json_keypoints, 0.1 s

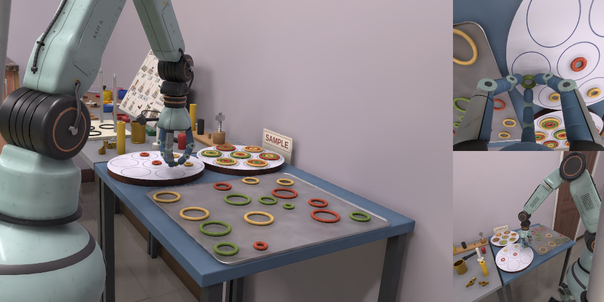R 361 176 61, 0 0 -100, 74 67 0, 24, tips 0 -20 146, 17 10 147, -17 10 147. Base. Camera -294 -832 419, 62 74 -26, 78 -63 5
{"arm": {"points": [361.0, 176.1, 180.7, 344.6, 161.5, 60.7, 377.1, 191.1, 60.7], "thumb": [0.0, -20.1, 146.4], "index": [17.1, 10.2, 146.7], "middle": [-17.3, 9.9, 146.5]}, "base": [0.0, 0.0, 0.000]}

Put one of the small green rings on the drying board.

{"arm": {"points": [355.3, 183.4, 173.7, 343.8, 174.4, 53.7, 365.5, 194.1, 53.8], "thumb": [0.0, -18.5, 145.6], "index": [13.4, 8.7, 145.4], "middle": [-14.3, 7.9, 144.5]}}
